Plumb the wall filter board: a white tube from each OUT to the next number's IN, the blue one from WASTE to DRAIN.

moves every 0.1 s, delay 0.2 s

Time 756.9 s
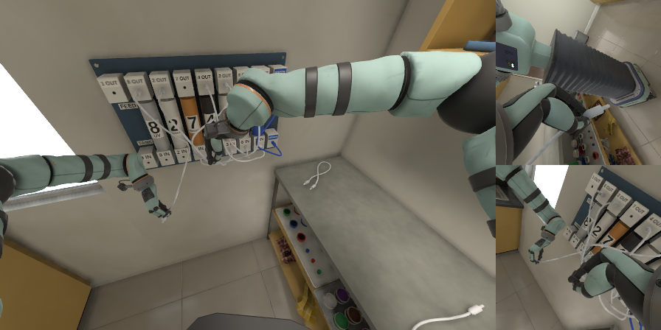C539 R479564332481597485439500579000t508538600i518539605m505537555e573513297 L429627336534593516454501589003t513470604i517453605m504456605e391547293 E504538

L495494501520508496500
Rt503514494i502487493 L495494501520508496500
Rt505528484i506474481m501500500 L495495501520507496500
Rt507530480i510472476m500500498 L495495502521507496500
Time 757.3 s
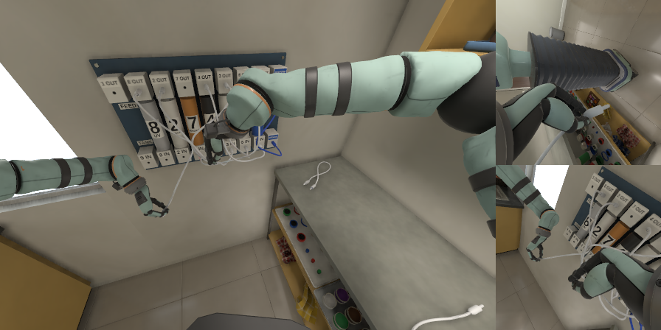C539 R479564332481597486439500579000t508537601i517540605m505537557e573513297 L426625338542582538464476590003t513470604i517453605m504456605e385544285 E504538

Rt505517489i507488490 L494496501520507496500
Rt503503498i501506504m500500498 L494496501520508496500
Rt501495503i500518514m500501498 L495495501521508496500
Rt501488506i500521514 L495495502522507495500
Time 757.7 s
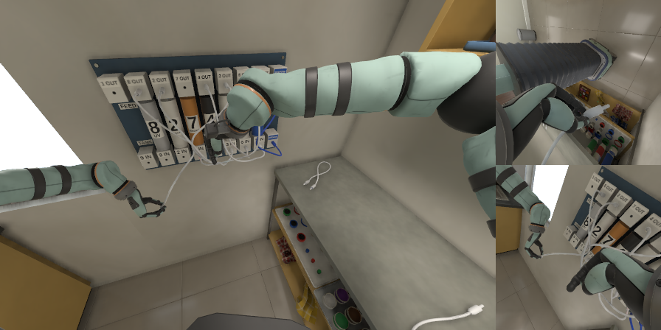C539 R479564332481597485439500579000t508551593i520518589m505539556e573513297 L424623340552565556472451583003t513470604i517453606m504457605e379543276 E504538

Rt500484507i501521511 L494495503522507495500
Ri502513506m500498499 L492495503523507496500
Ri500506503m500497501 L492495503523506496500
Rt501504499i500494497m500497502 L492494504522505496500
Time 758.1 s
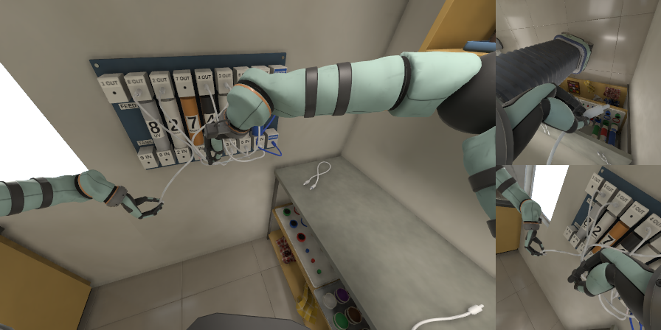C539 R479564332481597486439500579000t509540599i519540604m505540554e573513298 L421621342563540567476428565003t513470604i517453606m504457605e375544269 E504538

Rt504522490i503475485 L492493505521503497500
Rt507534479i505466472 L492493505520501497500
Rt507529482i507474477m500501498 L492492505519499497500
Rt505514492i504493495m500500498 L491491506518497498500e497507492
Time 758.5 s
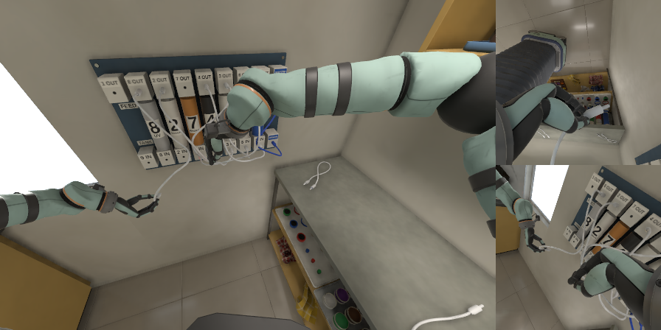C539 R479564332481597486439500579000t508545598i516530600m505537556e573513298 L417618344568513572476411540003t513470604i517453606m504457605e373547263 E504538

Rt503503499i499511510m500501498 L491491507518495498500e497507492
Rt502496502i500516513m500501498 L490489509519494497500e497511493
Rt501490505i500519512 L489487511520494497500
Rt500485506i501519510 L489485514519496499500
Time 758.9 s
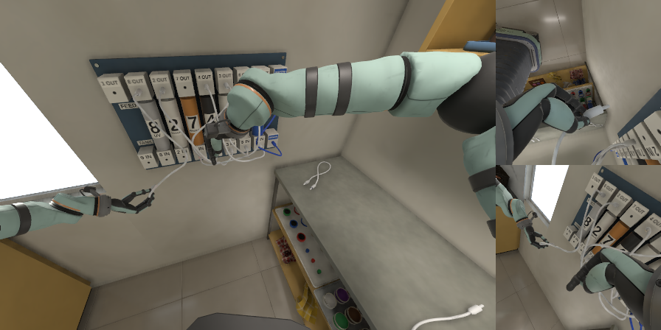C539 R479564332481597486439500579000t509551595i517524596m505541554e573513298 L412613349563487576471405509003t513470604i517453606m504457605e371551258 E504538

Rm500497500 L491484516516497501500
Rm500497502 L494485519510498502500
Rm500497503 L495487520504500501500
Rm500498503 L496491517497500499500
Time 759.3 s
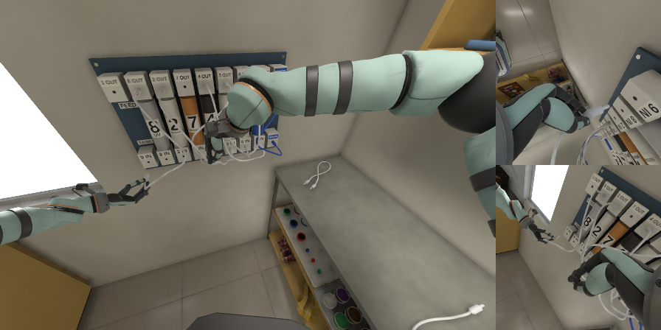C539 R479564332481597486439500579000t508539600i518540605m505539553e573513297 L408607355560471575471405487003t513470604i517453606m504457605e371555257 E504538

Rt503513494i502486492 L497495513492499498500
Rt505527483i506473480 L498497508494500498500
Rt507530479i510471475m500501498 L500498504497500499500
Rt505517490i507488491m500500498 L501498501498500499500
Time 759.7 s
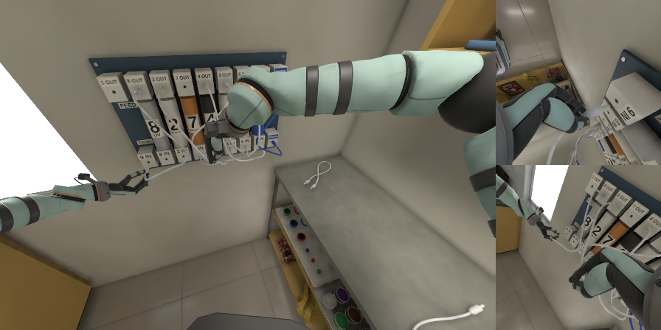C539 R479564332481597486439500579000t507540599i515536603m505537556e573513297 L405604363560474576470405491003t512470604i517453605m504457605e372555262 E504538

Rt503503499i501506505m500501498
Rt501495504i500518514m500501498 L500498499
Rt501489506i500521514
Rt500484507i501521511
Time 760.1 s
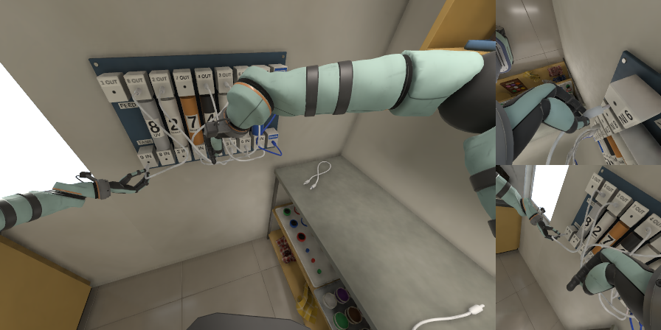C539 R479564332481597486439500579000t509551594i519522593m505540555e573513297 L405604364560475576468405494003t512470604i517453605m504457605e373555264 E504538

Ri502513506m501498500
Rt500492503i500505502m501497502
Rt501500500i501499499m500497503 L501498500
Rt503519491i503480489 L500498502
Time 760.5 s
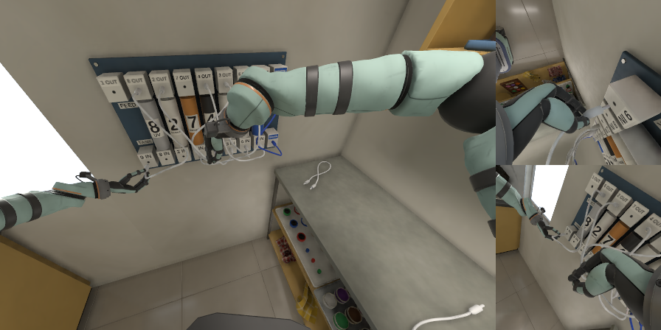C539 R479564332481597486439500579000t509537601i519542606m505539553e573513297 L405604364559475576468405494003t512470604i517453605m504457605e373555264 E504538

Rt506532480i505468476 L499497504
Rt507531478i508470474m500501498 L499497504
Rt506516490i506489490m500500498 L500498504500499500500
Rt503504499i501508507m500501498 L501499503500498500500
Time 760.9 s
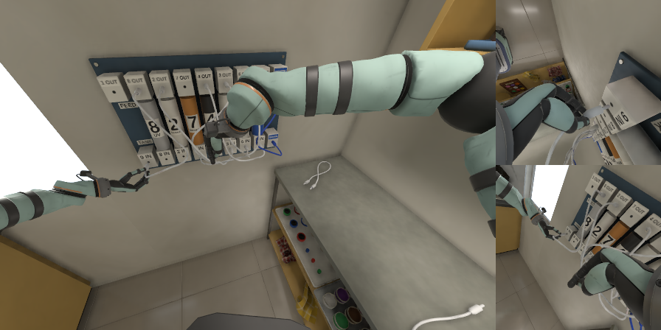C539 R479564332481597486439500579000t508550595i518523594m505537555e573513297 L404604365560475576468405494003t512470604i517453605m504457605e373556265 E504538

Rt502496503i500517514m500501498 L502499502500497500500
Rt501491505i500520514 L502498502501497500500
Rt500484507i501522512 L501498502501498500500
Rm500497500
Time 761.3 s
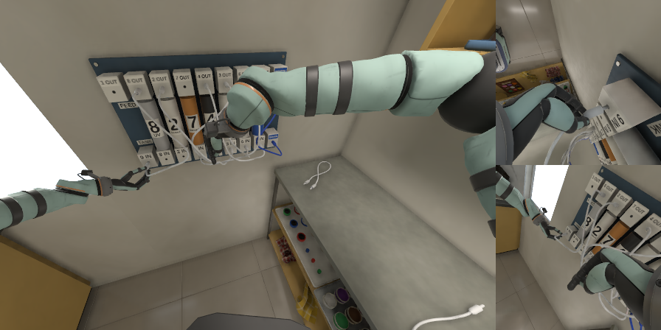C539 R479564332481597486439500579000t509551595i515525596m505541554e573513297 L404604367557475578469405493003t512470604i517453605m504457605e374557265 E504538

Rt500494503i500504502m500497502 L501498500500499500500
Rt502514493i503483490m500497503
Rt506530481i506468476
Rt507530479i509470475m500500499
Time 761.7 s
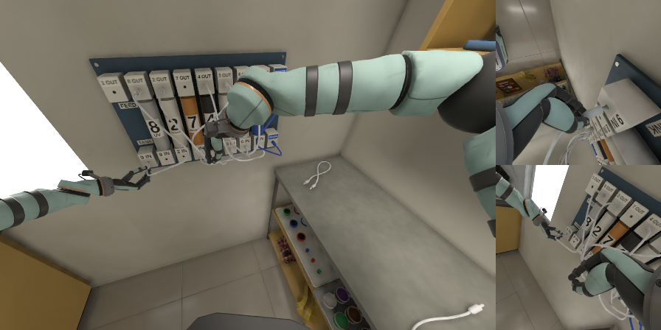C539 R479564332481597486439500579000t509538601i518542605m505538554e573513298 L404604368556475579469405492003t512470604i517453605m504457605e374557266 E504538

Rt505515490i506490492m500500498 L500498503t505469484i499522489m500510495
Rt503503499i501509508m500501498 L499499506t508457469i498531480m501515491
Rt501495504i500517514m500501498 L498499508t510455465i498533477m502516490
Rt500489506i500520513 L498499510t510455465i498533477
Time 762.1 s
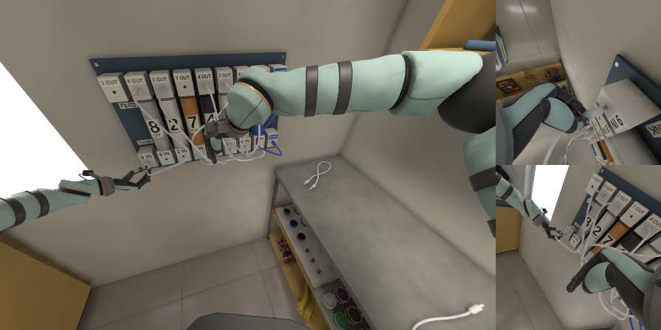C539 R479564332481597486439500579000t509553593i520517589m505540554e573513298 L404605369556475579469405492002t511470604i517453605m502458604e374557266 E504538

Rt500484507i501521511 L499499509i497534477m502516490
Rm501497500 L497499511t510455465
Rt501500500i501499500m500497503 L497499512
Rt503519489i504480487 L497499513
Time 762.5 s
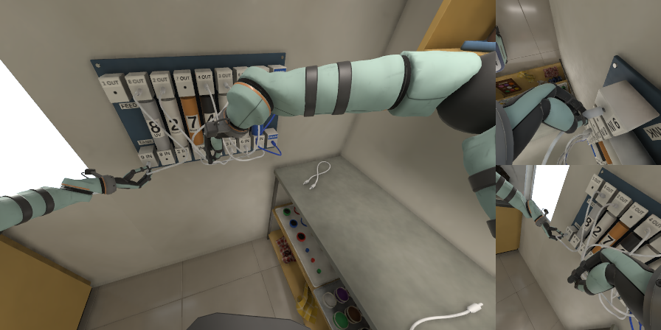C539 R479564333481597486439500579000t508541600i519539604m505540552e572513299 L403605372556475579469405492000t511469603i517453605m503459604e374559270 E504538

Rt507532477i506467473 L497499514
Ri508474476m500500499
Rt505513492i506493494m500500498 L497498513
Rt502502500i500510510m500501499 L496497513
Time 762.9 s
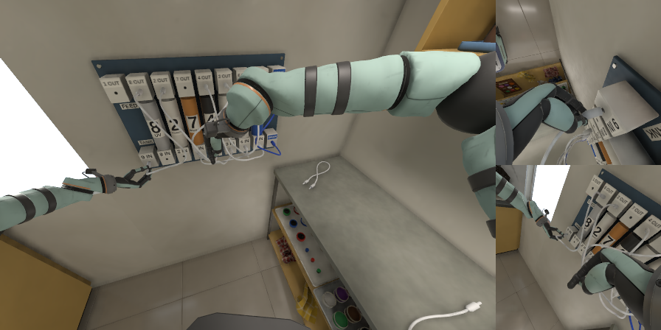C539 R479563333481597486439499579000t509552593i519520591m505539554e572513300 L403605373556475579469405492000t510469603i517453605m504460603e375560272 E504538

Rt501496503i500517514m500501498
Rt501490505i501519513
Rt500484507i502521512
Rt500485506i503515507m501497500
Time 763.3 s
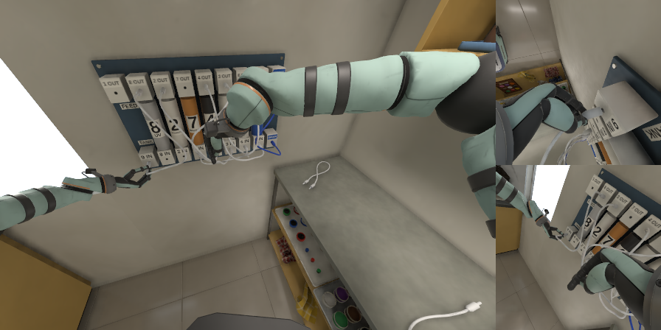C539 R479563333481597486439500579000t509551594i515526596m505541553e572513300 L403605373556475579469405493000t510469603i517453606m504460603e375560272 E504538

Rt500498501i501500500m500497502
Rt503519490i502478486m500497503
Rt506532478i506469473
Rt505525483i507477479m500500499 L497496514
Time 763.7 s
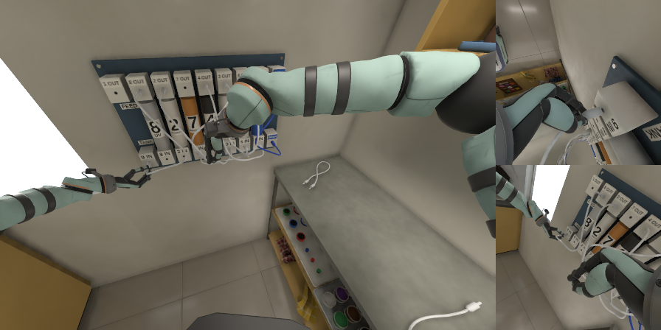C539 R479563333481597486439500579000t509539600i519538604m505538553e572513300 L403605373556475579469405493000t510469603i517453606m504460603e375560272 E504538

Rt504509494i505496497m500501498 L497495514
Rt502499501i498512511m500501498 L497495513
Rt501492504i500518514m500501498 L498495512
Rt500487507i500520513
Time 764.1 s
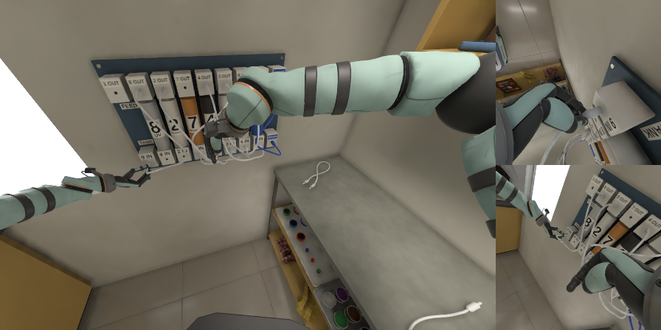C539 R479564333481597486439500579000t509553593i519518590m505540553e572513300 L402605373556475579469405493000t510469603i517453606m504460604e375559272 E504538

Rt500483507i502521511m500499499 L498494510
Ri502513506m500497501 L498494510i497536476m501516490
Rt500493503i500506502m500497503 L498494510
Rt502514494i501484491m500498504
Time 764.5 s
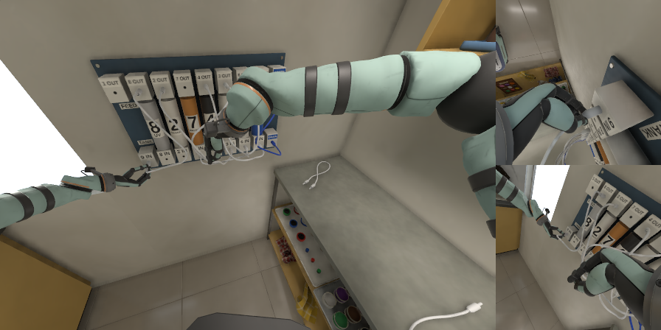C539 R479564333481597486439500579000t509540599i519540605m505540552e572513299 L402604373556476579469405493000t510468603i517452606m504459604e375559271 E504538

Rt506530483i505469478
Rt507534477i510467471m501500500
Rt506520487i507485487m500500498
Rt503505497i502505505m500501498
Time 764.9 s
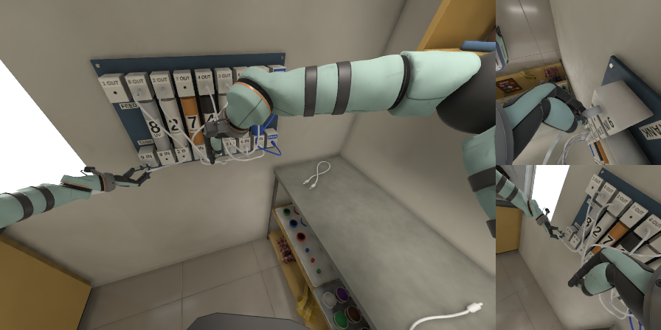C539 R479564333481597486439500579000t508549595i518524595m505538555e572513299 L402604373556476579469405493000t510468603i517452606m504459604e375559271 E504538

Rt502497502i500517514m500501498
Rt501491505i500519514
Rt500484507i501521512m500501498 L499496507
Rt500485507i503515508m500498500 L500497503
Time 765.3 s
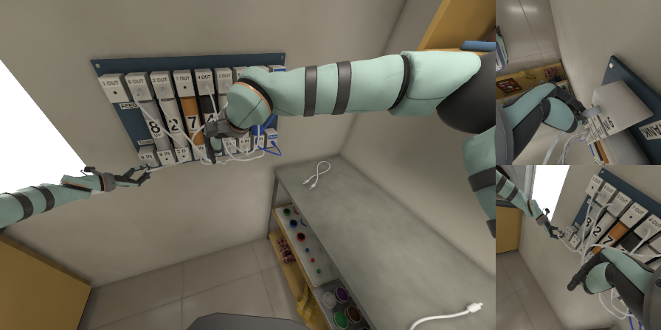C539 R479564333481597486439500579000t509551594i515525595m505541554e572513299 L403604373556476579469405493000t510468603i517452606m504459604e375559271 E504538

Rt500490504m500497501 L501498500
Rt502511495i501486492m500497503 L501497499t511455466i497535477
Rt505528483i505470478m500498502 L501496499t509461472i497530480m501513492
Rt507533476i510467470m500499500 Lt505479489i499513492m500500497
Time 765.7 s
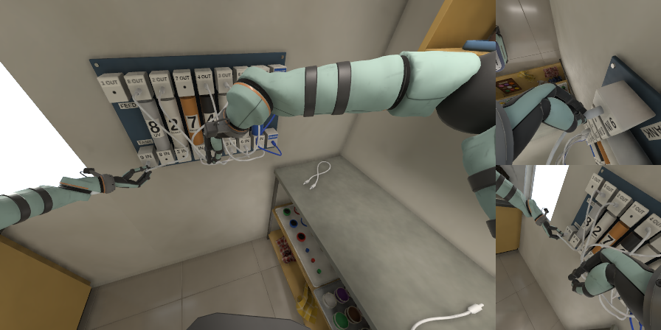C539 R479564332481597486439500579000t509537601i518542606m505539554e572513298 L403604371555475579469405493000t510466603i518455606m504459604e375558268 E504538

Rt506519488i507486488m500500498 Lt502506501i500494499m500487501
Rt503504498i502507506m500501498 Lt502515502i500488500m500484501
Rt501496503i500518515m500501498 Lt502518502i500489500m500484501
Rt501490505i500520514 Lt502513501i499492500m500491500
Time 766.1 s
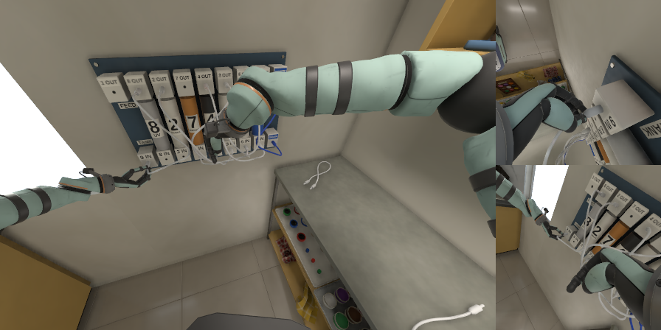C539 R479564332481597486439500579000t509553593i520516587m505540554e573513298 L403604371555475579469405492004t511467603i519449605m503452605e374558267 E504538

Rt500484507i501522513m500501498 Lt500504500i499497500m500497500
Rt500485506i503515507m500498500 Li499500500m500501500
Rt500498501i501500500m500497502 L496499491499501502500t500498500i500501500
Rt503518490i504480487m500497503 L488503480497502503500
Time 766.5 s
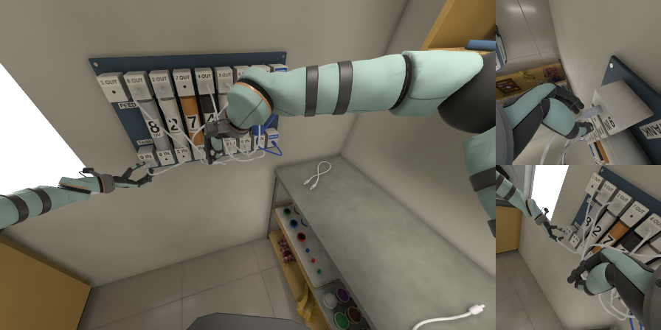C539 R479564332481597485439500579000t509542599i519539604m505541552e573513297 L403604370555475579469405492028t513481604i518441605m503440605e375558267 E504538

Rt506532478i505468473m500498502 L486504469496503503500t500499500
Rt506527481i508474477m501500500 L491504462497503503500
Rt504512492i505493495m500500498 L498502456498502502500
Rt503501500i500510511m500501499 L505500451499501502500
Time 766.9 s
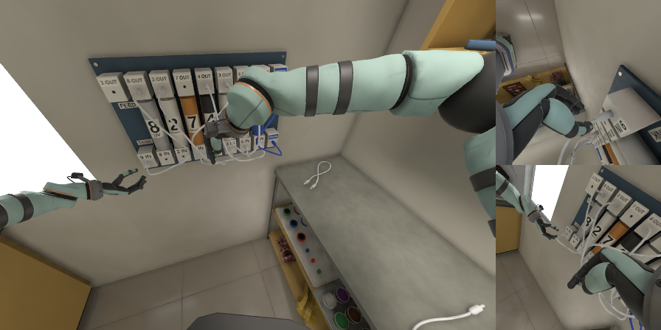C539 R479564332481597485439500579000t509553592i519519590m505538554e573513297 L399606361559481579472404497025t513480604i518441605m503442605e372554262 E504538

Rt501495503i500517514m500501498 L511499448499502502500
Rt500490506i500518513 L515498448
Rt500484507i502521511 L517498448500502501500
Rt500485507i503515507m500497500 L517498448499502501500
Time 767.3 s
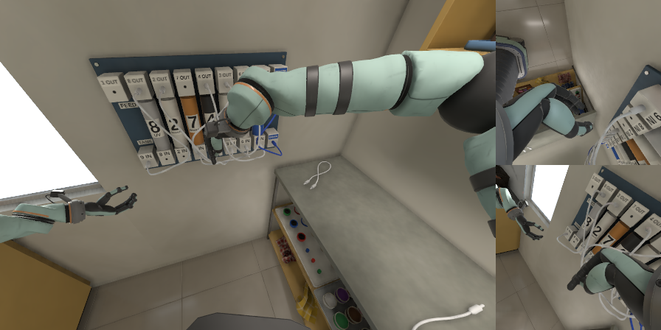C539 R479564332481597485439500579000t509551594i515525596m505541553e573513298 L401607340561484578475403500025t513480604i518441605m503442605e370544250 E504538

Rt500490504i500508503m500497502 L513498461499501501500
Rt502510494i501487492m500497503 L506498482
Rt505528483i505471479
Rt507533476i510468471
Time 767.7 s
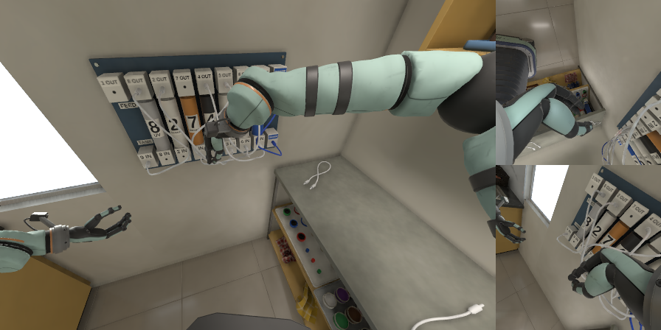C539 R479564332481597486439500579000t509537601i518542606m505538553e573513298 L407607322561486578477403501025t513480604i518441605m503442605e372531244 E504538

Rt506519488i508486488m500500498
Rt503504498i502507506m500501498
Rt502499502i498513513m500500499
Rt500490504i500521514m500499501
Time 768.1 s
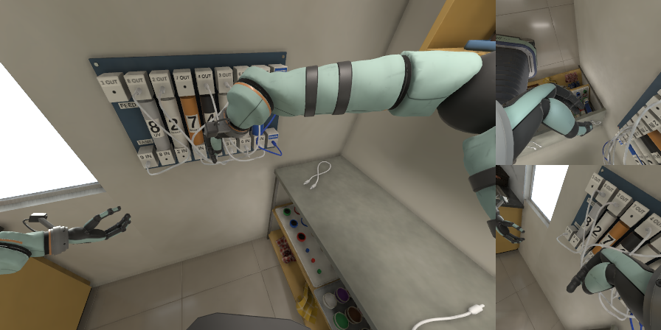C539 R479564332481597485439500579000t509553592i520516587m505540554e573513298 L407607321562486577477403501025t513480604i518441605m503442605e373530244 E504538

Rt499475508i499532514m500498503
Rt498467508i500538512m500498506
Rt499472506i502529507
Rt502484502i500514501m500500504
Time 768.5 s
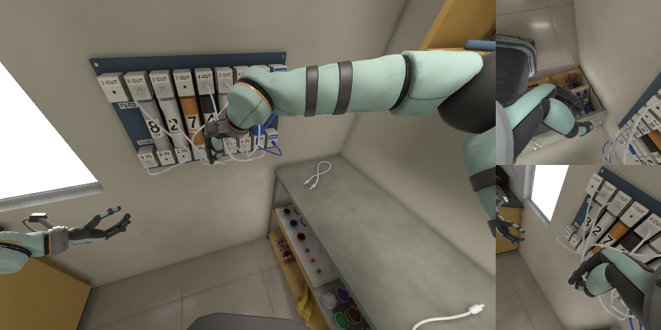C539 R479564332481597486439500579000t508539598i517541604m505539556e573513298 L407607321562486577477403501025t513480604i518441605m503442605e372530244 E504538

Rt502494501i499503499m500499503
Rt502499501i498499499m500499503
Rt502501501i498498499
Rt502502501
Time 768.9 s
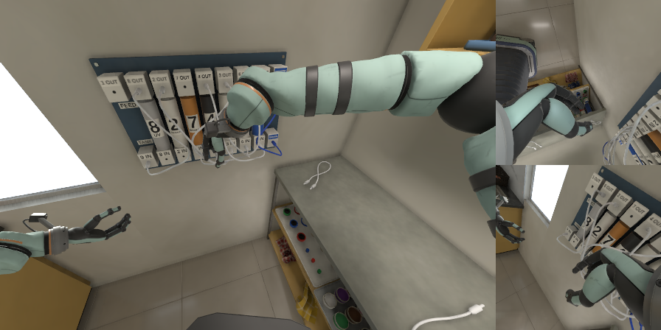C539 R479564332481597486439500579019t509517603i517561607m505537562e573513298 L407607321562486577477403501025t513480604i518441605m503442605e372530244 E504538

Ri499498499
Ri498499500 B499499499
Rt501501501i498499500 B494495490
Ri498499499 B485489475
Rt501501500i499499499 L504496496 B475482460
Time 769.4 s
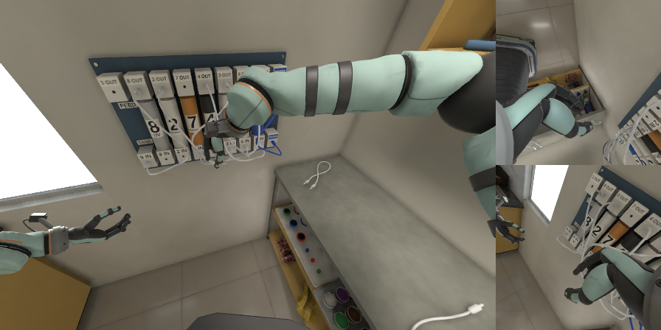C539 R479564332481597485439500579016t511519604i515559606m505537563e573513298 L407607321562486577476403501025t513480604i518441605m503442605e373530243 E504538

Rt501502500i499499499 B466476448
Rt501501500 B460471439
B457469434
B457470434
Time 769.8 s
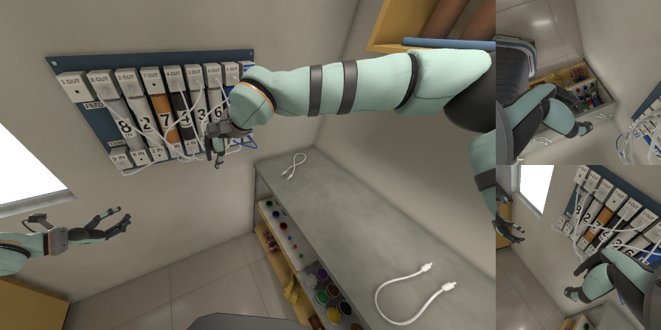C540 R480564331481597485439500579014t512521604i513558605m505537563e572512299 L408607320562486577477403501025t513480604i518441605m503442605e372529241 E504538

B460472438
B465476445
B473481457
B482487472
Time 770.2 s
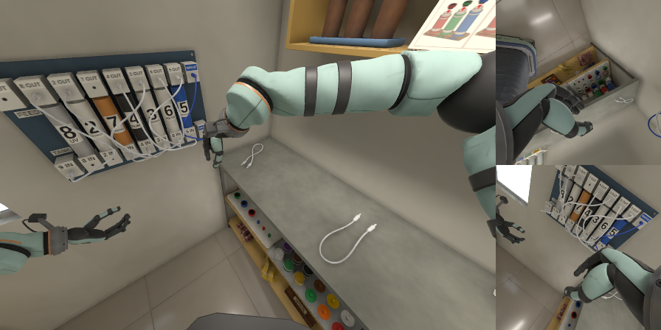C539 R479564332481597486439500579014t513521604i513557605m505537563e568513302 L406607322562486577477403501025t513480604i518441605m503442605e369530244 E504538

B492494488
hold
hold
hold
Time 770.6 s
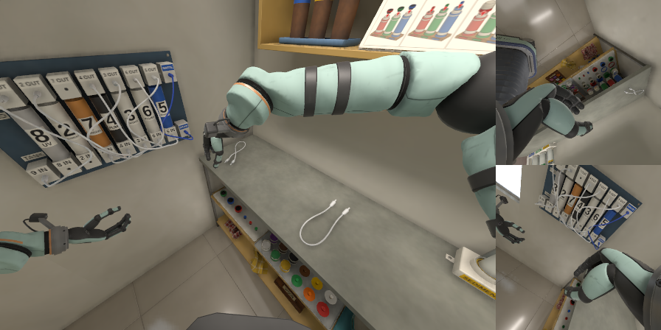C539 R479564333481597486439499579014t513521604i513557605m505537563e571513300 L406607322562486577477403501025t513480604i518441605m503442605e371530246 E504538

hold
hold
hold
hold
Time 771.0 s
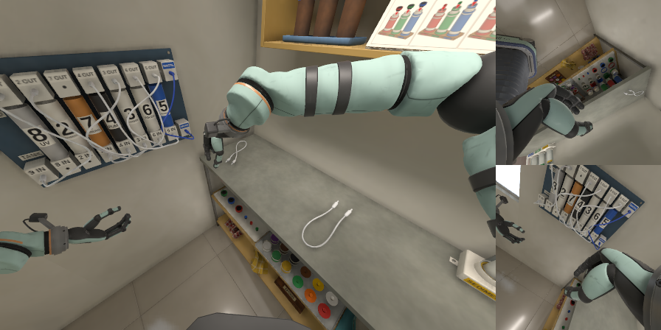C540 R480564332481597485439500579014t513521604i513557605m505537563e573513297 L407607321562486577476403501025t513480604i518441605m503442605e373530243 E504538

hold
hold
L506498496491503499500
L513497492481506498500
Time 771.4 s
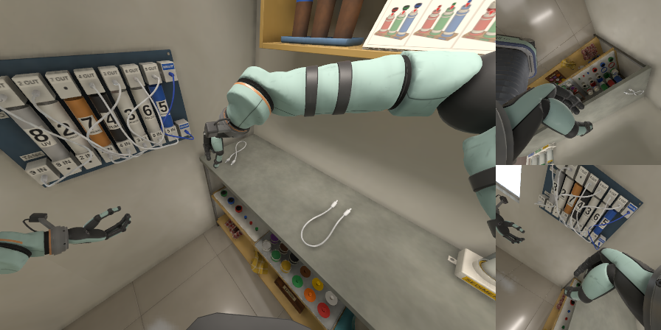C539 R479564332481597486439500579014t513521604i513557605m505537563e573513298 L407607322562486577477403501025t513480604i518441605m503442605e372530244 E504538

L515497491479507497500
L514497491479507497500
L514498491478506498500
L513498492478506498500
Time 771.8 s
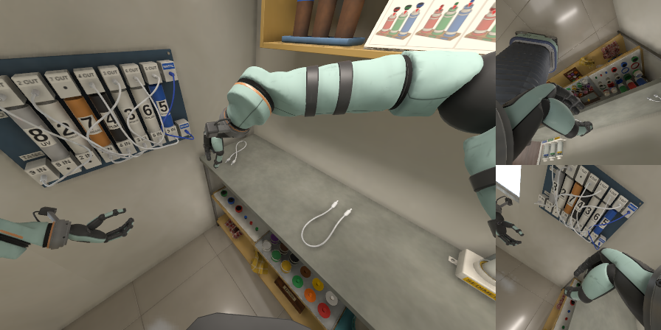C539 R479564332481597486439500579014t513521604i513557605m505537563e573513298 L412607319568503573474408528025t513480604i518441605m503442605e373528244 E504538

L513498493478507497500
L513499492478507497500
L514499492478507498500
L513498492478507498500
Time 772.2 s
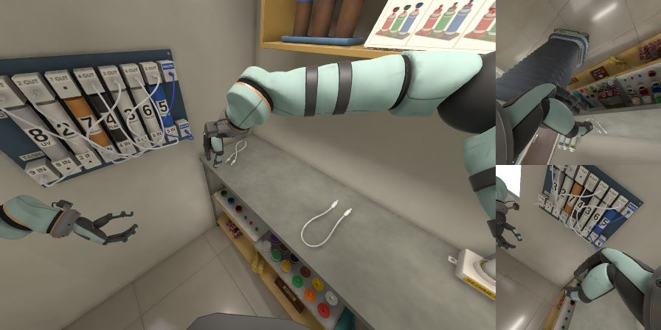C539 R479564332481597486439500579014t513521604i513557605m505537563e573513298 L418608315575523561475424559025t513480604i518441605m503442605e373530245 E504538

L513498492478507498500
L513499493480506498500
L509499496488504499500
hold
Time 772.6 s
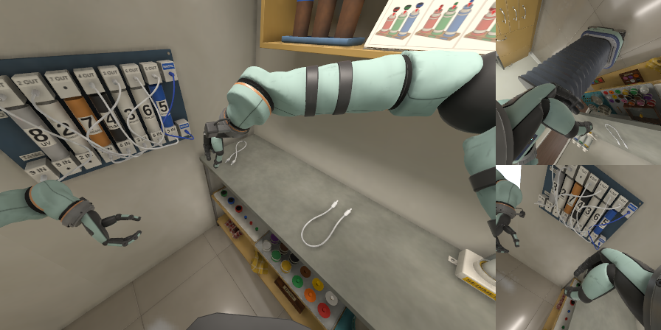C539 R479564332481597486439500579014t513521604i513557605m505537563e573513298 L423608312582538543480449584025t513480604i518441605m503442605e370541249 E504538

hold
L501498498500500500500
hold
hold
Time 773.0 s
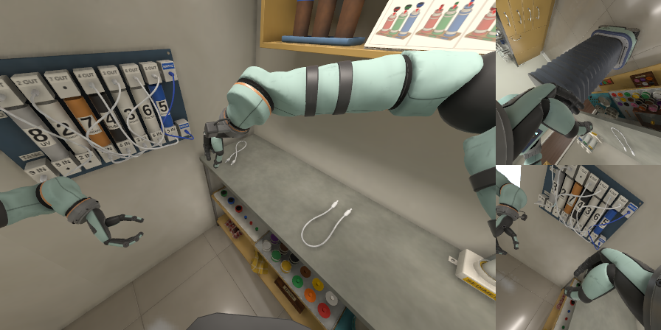C539 R479564332481597486439500579014t513521604i513557605m505537563e573513297 L425608311583540538482455587025t513480604i518441605m503442605e370546251 E504538

R501499498499501501500
R500499497495502504500
R500499497490505508500e505508503
R499500496484508512500e507511504
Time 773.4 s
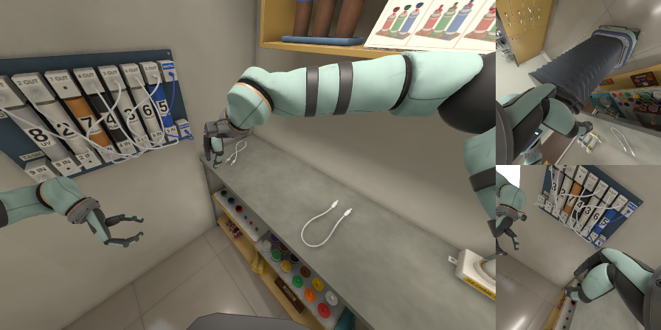C539 R479564332480597484440501580014t513521604i513557605m505537563e573513298 L425608311583541538482455588025t513480604i518441605m503442605e370546251 E504538

R498499496479511516500e510515505
R499496498474514520500e512519506
R499492502468517523500e514523506
R502488508463520526500e517526505
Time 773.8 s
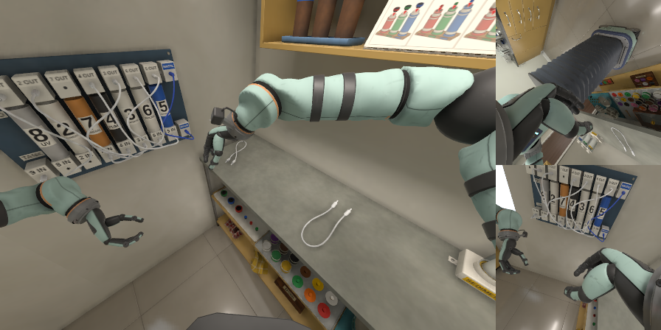C539 R477564330457583463451513586014t513521604i513557605m505537563e577518299 L425608311583540538482455587025t513480604i518441605m503442605e370546251 E504538

R506485516460524529500e519529504
R513483526456527532500e522533502
R523485538452530534500e523537500
R535490550449532535500e524536497
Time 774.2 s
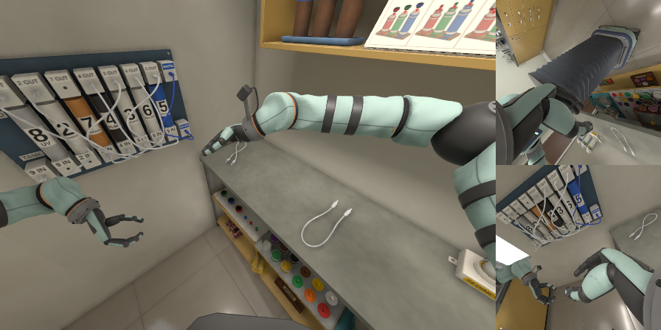C539 R477557335418529451468547582014t513521604i513557605m505537563e585528301 L425608311583540538482455587025t513480604i518441605m503442605e370546251 E504538

R548500559446534536500e524537494
R563513565444537537500e527539489
R577529564443539538500e527539486
R588546558442539538500
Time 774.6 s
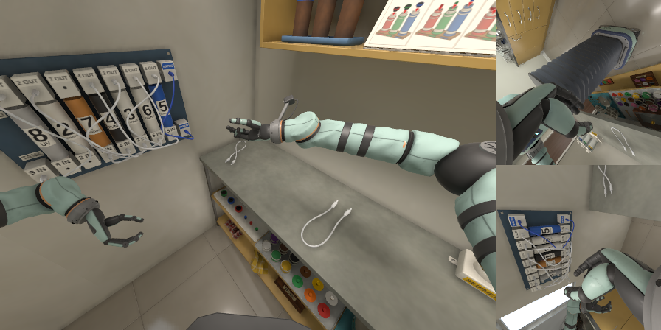C539 R494552361409458506464583543014t513521604i513557605m505537563e595544299 L424608311583541538482455587025t513480604i518441605m503442605e370546251 E504538

R597562548443540539500
R602572534445541539500
R604577518448542538500e521525477
R601576502451542538500e519521477
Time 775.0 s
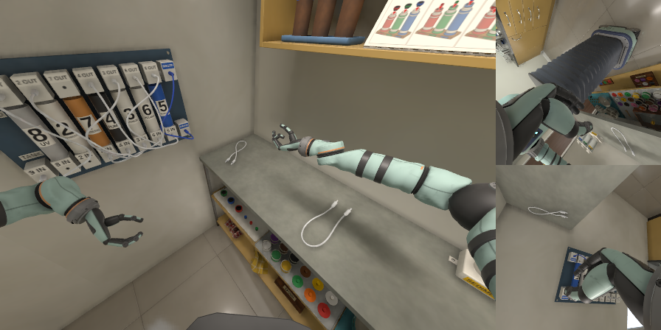C539 R535576388467464587429570502014t513521604i513557605m505537563e607560292 L424608311583541538482455587025t513480604i518441605m503442605e370545251 E504538

R594571488455542538500e518516477
R584563477459541536500e516513479
R573554469463538534500e514509480
R560544464468535532500e512507483
